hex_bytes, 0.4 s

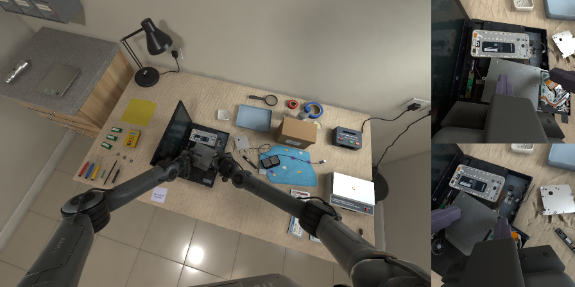R 21 904 288, -16 81 57, 96 0 27, 0. L -99 909 304, 25 78 57, 92 0 -40, 0. Base. Camera 967, 0 93 36, 100 0 0

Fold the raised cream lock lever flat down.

80580D854800800800FEE800800800800800800FEF800800800
